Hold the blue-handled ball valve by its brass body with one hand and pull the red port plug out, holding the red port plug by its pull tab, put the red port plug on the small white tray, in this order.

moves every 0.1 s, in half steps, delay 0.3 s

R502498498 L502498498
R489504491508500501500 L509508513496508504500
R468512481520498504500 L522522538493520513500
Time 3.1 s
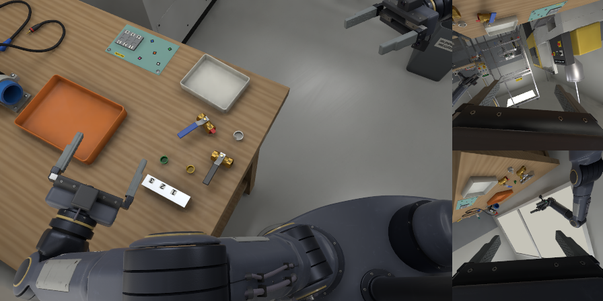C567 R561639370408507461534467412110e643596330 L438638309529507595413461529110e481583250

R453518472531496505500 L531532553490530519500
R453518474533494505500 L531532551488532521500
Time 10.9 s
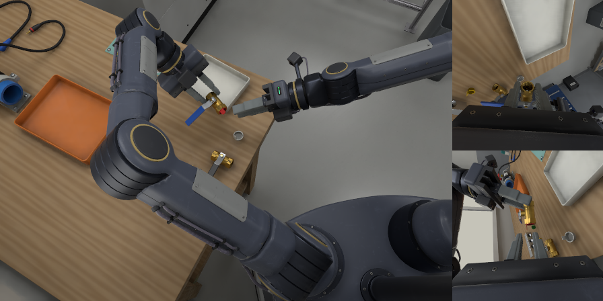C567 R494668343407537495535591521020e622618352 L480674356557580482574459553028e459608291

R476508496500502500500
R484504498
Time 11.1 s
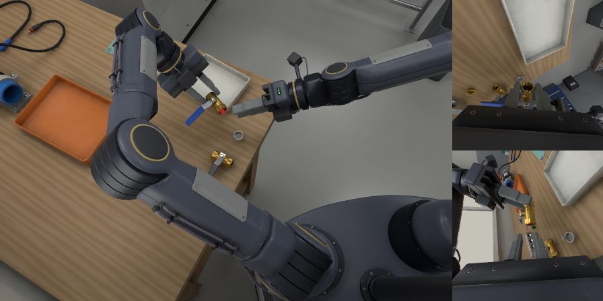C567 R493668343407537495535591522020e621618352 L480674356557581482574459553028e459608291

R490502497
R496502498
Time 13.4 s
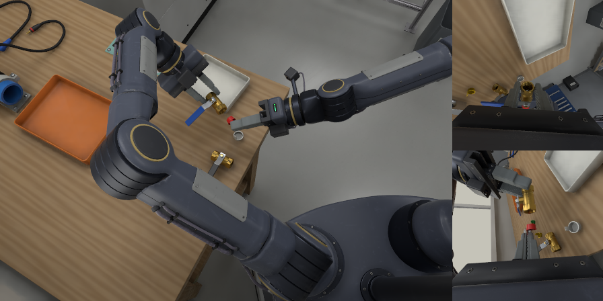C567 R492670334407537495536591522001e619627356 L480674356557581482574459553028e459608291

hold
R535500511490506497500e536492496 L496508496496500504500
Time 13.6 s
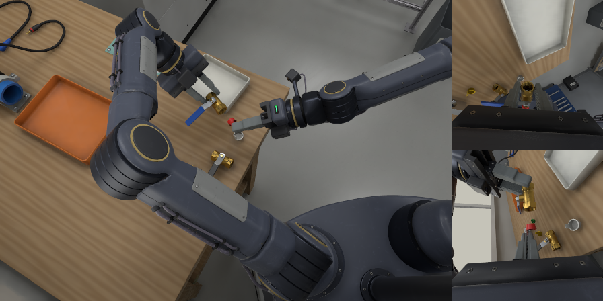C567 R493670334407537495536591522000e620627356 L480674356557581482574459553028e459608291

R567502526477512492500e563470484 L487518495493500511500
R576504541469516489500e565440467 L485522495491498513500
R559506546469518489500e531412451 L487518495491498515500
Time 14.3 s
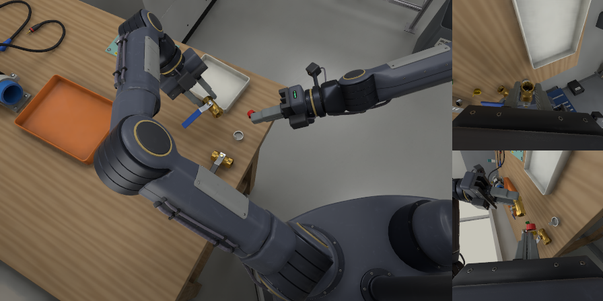C567 R505671341410543497543591501000e630617350 L477678356550584478577468556028e459609293

R479504550467518489500 L491516495491500515500
R474508547467520487500 L492516497491500515500
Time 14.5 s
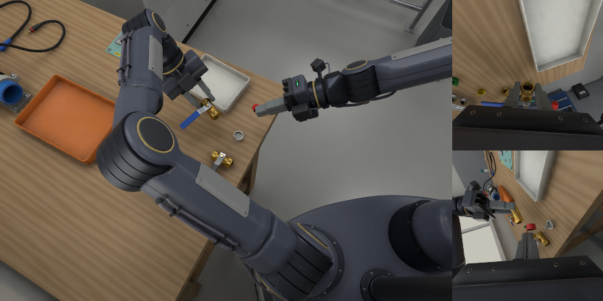C567 R507672347411546498546588487000e626605343 L476680355545586475578475557028e460609294

R470508543467520487500 L494516497491500515500
R468510541467520487500 L493518495491498515500
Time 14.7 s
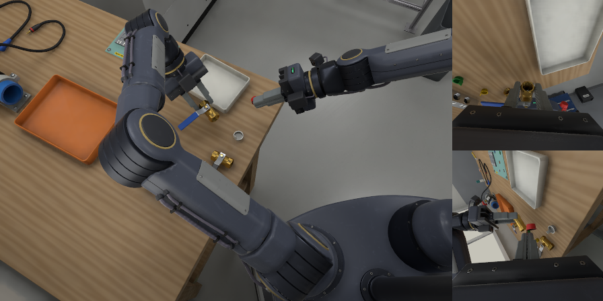C567 R505672353413549498547584474000e618598337 L475682355542587473579480558028e460609296

R468510539469520487500 L495522494491498513500
R464510540467520487500 L496524496491500513500
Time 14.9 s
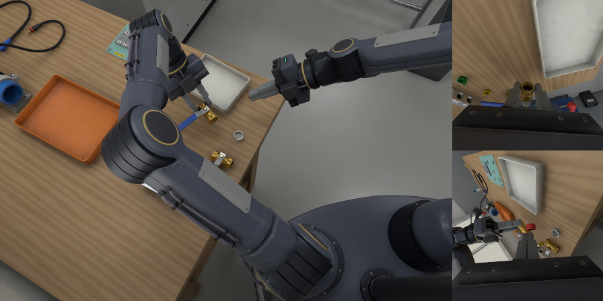C567 R502673359415553497549576458000e606595333 L474684355536588469580487558028e462609298

R460512538467518489500 L496524496493500511500
R460516540467520489500 L498522498
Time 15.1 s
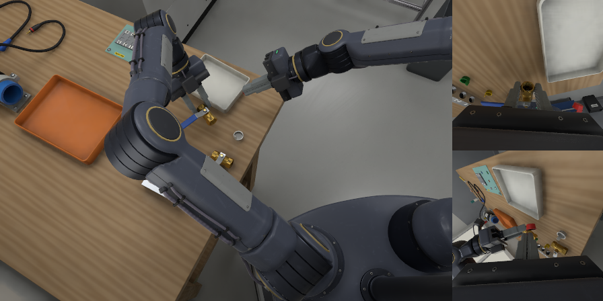C567 R499674362417555496549571449000e603595332 L473686354533589468580492559028e462609299

R458520540467520489500 L500520498498500502500
R456522541469520489500 L500516498
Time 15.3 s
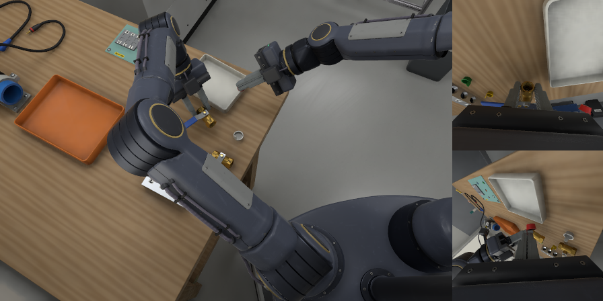C567 R495675366419559495548562438000e596597331 L472689354529589465581497559028e463610301

R454534543469518491500 L502512498
R458544540473516491500 L502510498
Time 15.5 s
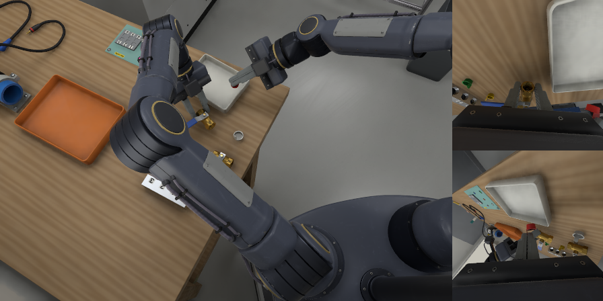C567 R491677371421561493546552428000e588600331 L472692354527589464580500559028e463611302

R471548531481512494500 L502508498
R483538516492506499500 L502506498
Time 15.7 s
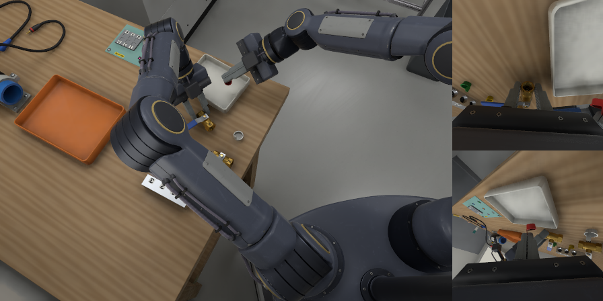C567 R486680375423563491543541419000e581605332 L471694354526589463581501559028e463612302

R497528506 L504502498
R500518502 L504502500
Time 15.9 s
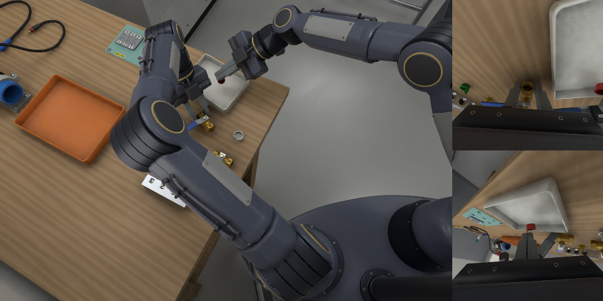C567 R481684380425565489539530413000e575613335 L471695354526589463581501559028e462612303

R502508500
R502504500
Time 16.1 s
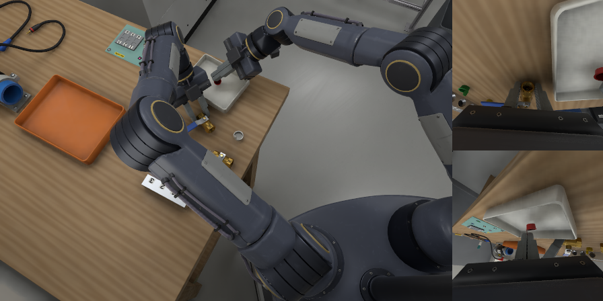C567 R479689382425565488538527411000e572618336 L471696354526589463581501559028e462613303

hold
hold
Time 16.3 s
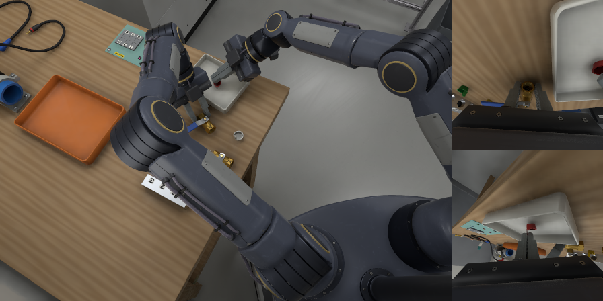C567 R479691382425565488537527411000e572620337 L472696354526589463581501559028e462613303

hold
hold
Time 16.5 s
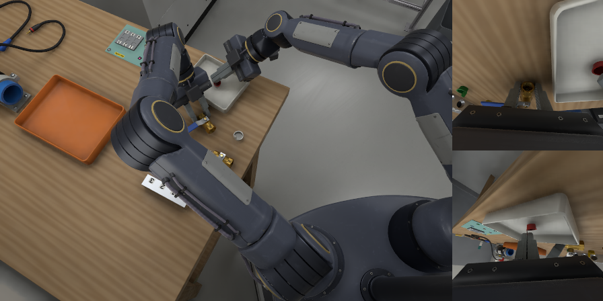C567 R479691382425565488537527411000e572620337 L472697354526589463581501559028e462613303

hold
L500496498
hold
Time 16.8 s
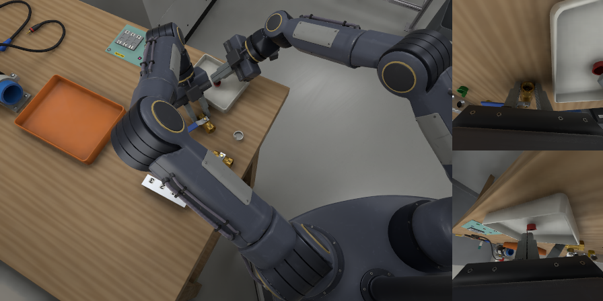C567 R479691382425565488537527411000e572620337 L472697354526589463581501559028e462613303

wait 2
R504504498500500498518 L504498500500500500516
hold
R502504498502500500500
L502496498
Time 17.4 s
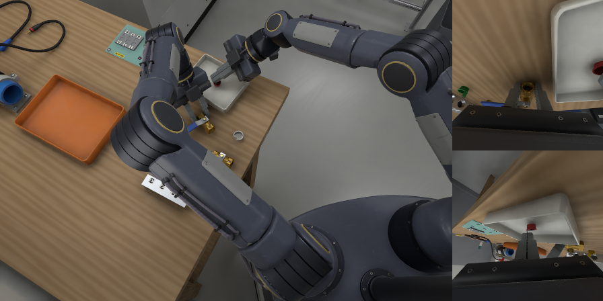C567 R479691382425565488537527411000e572620337 L471697354526589463581501559028e462613303

hold
hold
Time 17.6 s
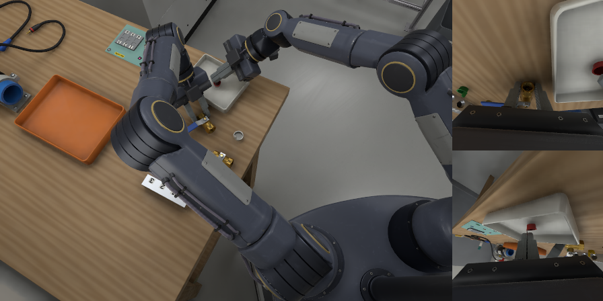C567 R479691382425565488537526411000e572620337 L471697354526589463581501559028e462613303

R506494497 L502496500
R514488499 L498486504
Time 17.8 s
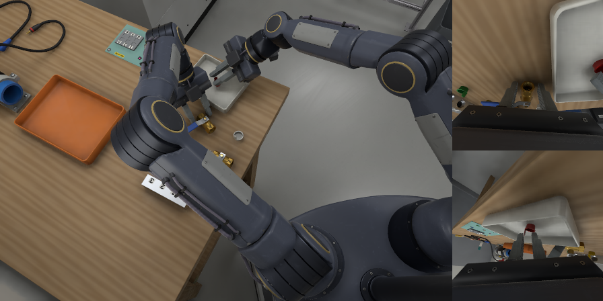C567 R479692382425565488537527411018e572620337 L471697354526589463581501559044e462613303

R526478501 L495472509
R545462506 L488448517
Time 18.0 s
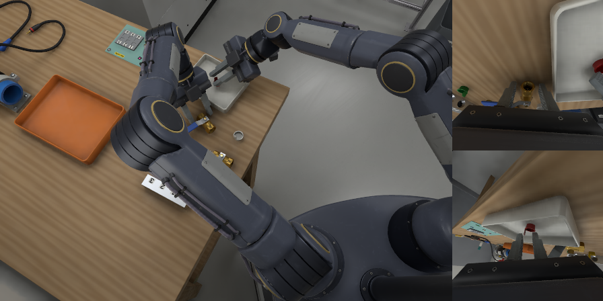C567 R479692382425565488537527411018e572620337 L471696354526589463581501559044e462613303

R557448508500500500532 L482430524502500502506
R559436508 L484418522506500503500
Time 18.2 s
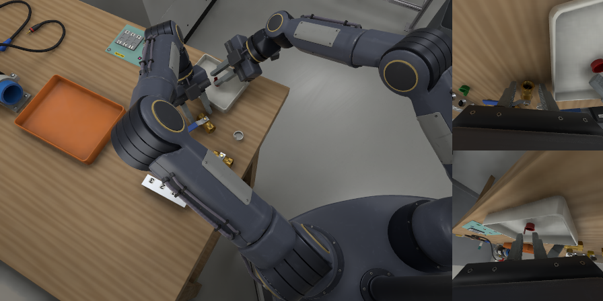C567 R480690382425565488537527411018e573619337 L471695355526589463581501559044e462613303

R555428507 L487414515513500507500e510472483
R543428504 L495416507517500508500e509464469
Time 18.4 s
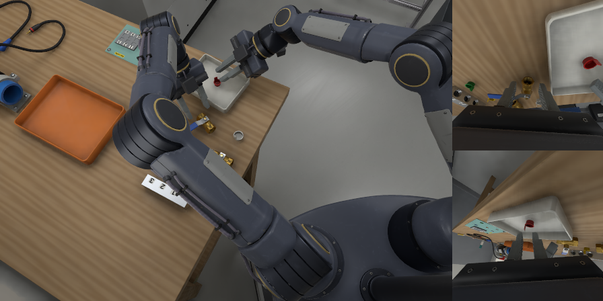C567 R485686383425565489537527411018e576616337 L469689357526589463581500559044e463612304

R530436503 L498428498517500510500
R516462500 L502458498
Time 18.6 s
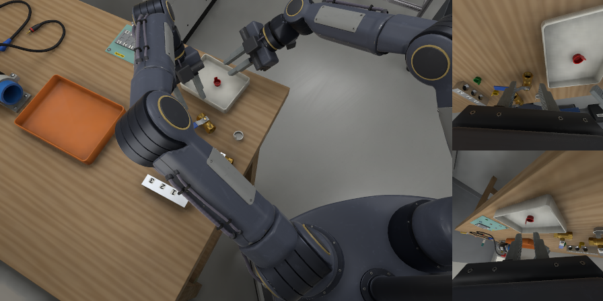C567 R491680384425565489537527411029e580610336 L468681359525591466581500559048e465611304

R508482499
L502500500500500500500
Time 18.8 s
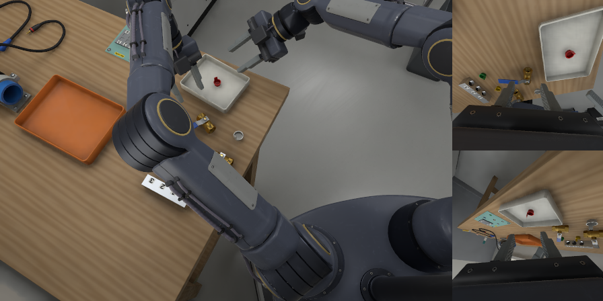C567 R495671385425565489537527411050e585604334 L467671360521594473581499559050e466604298

hold
R502498498
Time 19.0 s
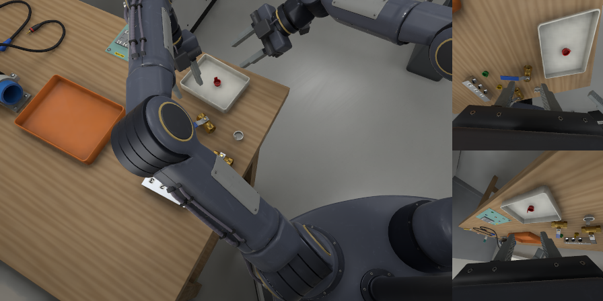C567 R496669385425565489537527411050e585604333 L467669360520595475581499559050e467603297

hold
hold
